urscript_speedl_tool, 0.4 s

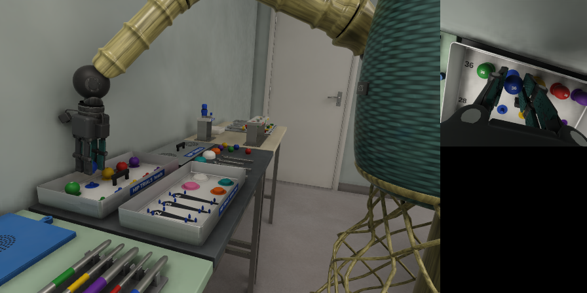R -361 245 685, -13 99 5, 33 0 95, 33. Base. Camera 320, 1 25 97, 100 -4 0

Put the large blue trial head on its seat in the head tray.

speedl(in_tool([-0.011, 0.000, 0.075, 0.00, 0.00, 0.00]), a=5)
rq_move(185)
set_base([0.000, 0.000, 0.000])
